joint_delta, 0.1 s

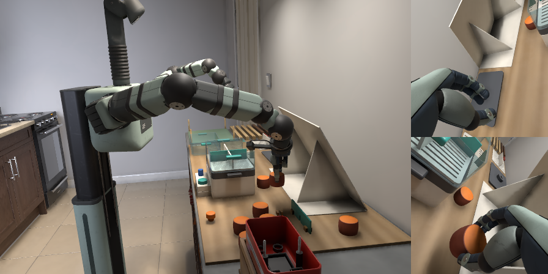R joints 110 31 46 67 24 -49 -108, 590 -179 105, 0 1 -100, 16 99 1, 42, tips 13 12 105, 20 67 105, 5 66 105, -9 35 49. L joints 145 70 52 114 59 -12 -72, 473 299 218, 0 0 -100, -87 49 0, 16, tips 13 -25 104, 20 -54 105, 5 -53 105, -8 -34 55. Torso joints 753. Base. Camera 471 -1117 462, -10 97 -23, 99 9 -6

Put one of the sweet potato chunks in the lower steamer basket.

R567502509555526501539485t500512499i499494499m500494498r500500499 L499500500500499501500501t500500500i500500500m500500500r500500499 B500500500
